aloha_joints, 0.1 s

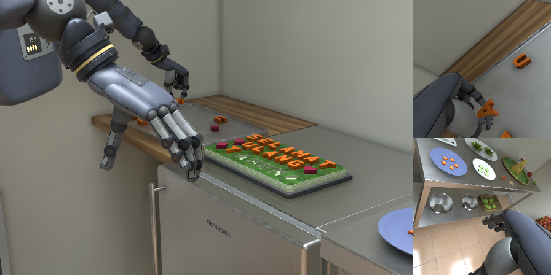R joints -6 104 2 122 75 -49 43, 473 -387 251, 0 0 -100, 100 0 0, 96, tips 15 -12 123, 21 106 124, 4 106 125, -13 107 122, -28 104 102. L joints 62 119 -109 101 47 -16 67, 220 692 74, 0 0 -100, -71 -70 0, 8, tips 15 -30 124, 15 -62 126, 6 -44 69, -10 -41 61, -21 -40 56. Torso joints 772. Base. Camera 696 -1068 510, -20 93 -30, 98 21 -2
[1.084, 2.080, -1.897, 1.764, 0.822, -0.284, 1.162, 0.09, 0.015, -0.030, 0.124, 0.015, -0.062, 0.126, 0.006, -0.044, 0.069, -0.010, -0.041, 0.061, -0.021, -0.040, 0.056, -0.102, 1.823, 0.028, 2.124, 1.314, -0.853, 0.752, 1.00, 0.015, -0.012, 0.123, 0.021, 0.106, 0.124, 0.004, 0.106, 0.125, -0.013, 0.107, 0.122, -0.028, 0.104, 0.102, 0.772, 0.000, 0.000, 0.000]

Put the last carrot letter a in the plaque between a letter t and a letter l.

[1.018, 2.079, -1.819, 1.875, 0.785, -0.270, 1.109, 0.00, 0.016, -0.036, 0.123, 0.016, -0.056, 0.124, 0.006, -0.044, 0.067, -0.010, -0.042, 0.059, -0.021, -0.040, 0.054, -0.100, 1.824, 0.029, 2.123, 1.317, -0.854, 0.751, 1.00, 0.015, -0.012, 0.123, 0.021, 0.106, 0.124, 0.004, 0.106, 0.125, -0.013, 0.107, 0.122, -0.028, 0.104, 0.102, 0.772, 0.000, 0.000, 0.000]
